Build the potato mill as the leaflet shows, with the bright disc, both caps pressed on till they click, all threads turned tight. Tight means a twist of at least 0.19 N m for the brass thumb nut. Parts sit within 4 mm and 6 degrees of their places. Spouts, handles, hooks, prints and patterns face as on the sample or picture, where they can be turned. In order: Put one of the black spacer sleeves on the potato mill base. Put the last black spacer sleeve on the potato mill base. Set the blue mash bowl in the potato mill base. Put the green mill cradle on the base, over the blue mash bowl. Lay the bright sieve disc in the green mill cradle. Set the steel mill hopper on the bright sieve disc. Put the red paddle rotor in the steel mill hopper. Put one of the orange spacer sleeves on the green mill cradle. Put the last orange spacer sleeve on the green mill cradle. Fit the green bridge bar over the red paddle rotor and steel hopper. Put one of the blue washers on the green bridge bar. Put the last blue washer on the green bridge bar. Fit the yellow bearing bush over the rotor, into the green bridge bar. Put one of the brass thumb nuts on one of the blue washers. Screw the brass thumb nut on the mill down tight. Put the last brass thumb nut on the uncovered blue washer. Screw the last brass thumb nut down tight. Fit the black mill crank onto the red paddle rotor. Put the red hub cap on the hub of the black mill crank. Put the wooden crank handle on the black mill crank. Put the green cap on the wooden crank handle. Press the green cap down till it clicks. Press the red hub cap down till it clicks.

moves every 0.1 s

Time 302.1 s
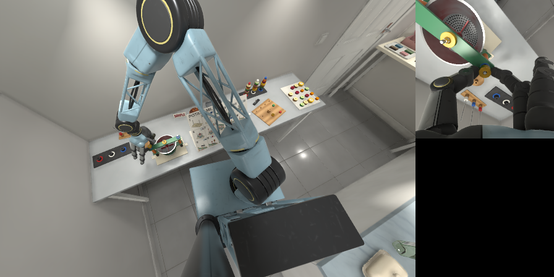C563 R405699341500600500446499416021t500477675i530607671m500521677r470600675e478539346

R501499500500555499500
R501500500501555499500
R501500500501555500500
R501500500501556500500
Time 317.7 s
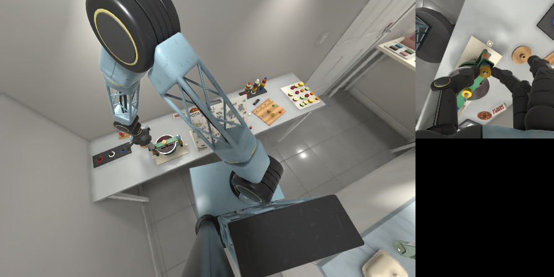C563 R406699340500600500419500559019t500479675i530594677m500521677r470595676e467533325

R501499500500536500500
R501499500500531499500
R501499500500514499500
hold
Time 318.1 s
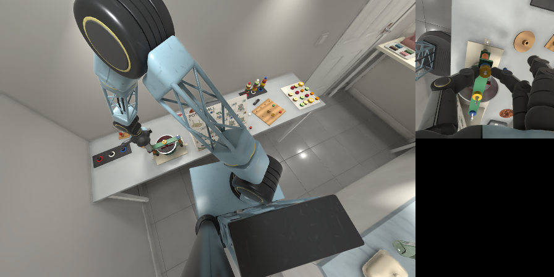C563 R406699340500600500443500582019t500479675i530594677m500521677r470595676e465533320

R501499500
hold
R501499500500511500500
R501499500500530500500
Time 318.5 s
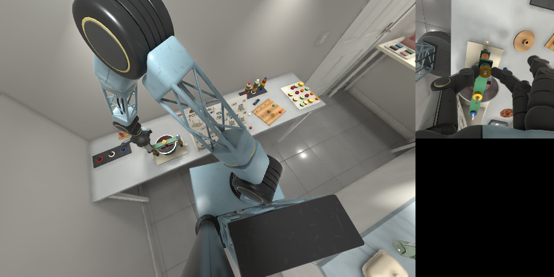C563 R406699340500600500447500585019t500479675i530594677m500521677r470595676e465533319

R500499500500535500500
R500499500500522499500
hold
hold
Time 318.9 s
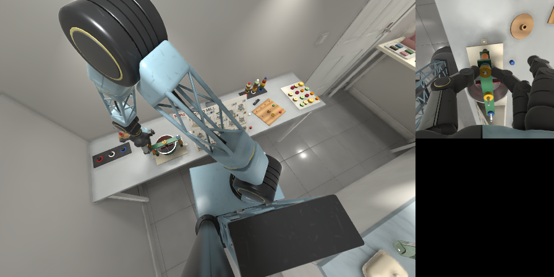C563 R405699340500600500475500597019t500479675i530594677m500521677r470595676e462533315

R501499500500521500500
R501499500500537500500
R500499500500532500500
hold
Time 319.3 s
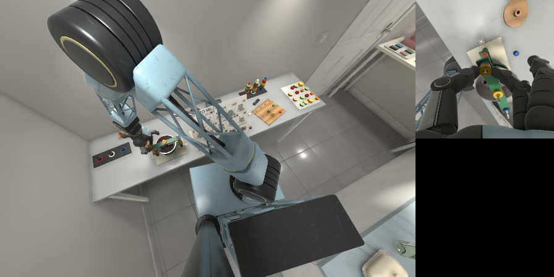C563 R406699340500600500507500600019t500479675i530594677m500521677r470595676e460533311

R497499501500504500500
hold
hold
Rt500515494m500475490
Rt500499500m500499500
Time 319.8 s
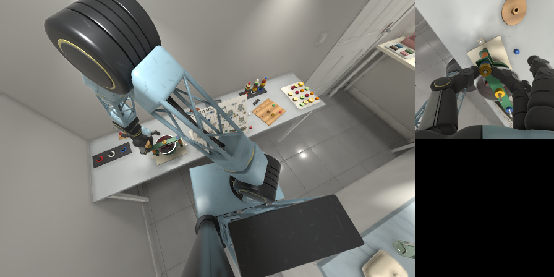C563 R406699340501600500510500600020t500478675i530594677m500521678r470595676e460533310

Rm500501500
hold
Rt500500499
Rm500500499
Rt500496500i500502499m500504500r500502499
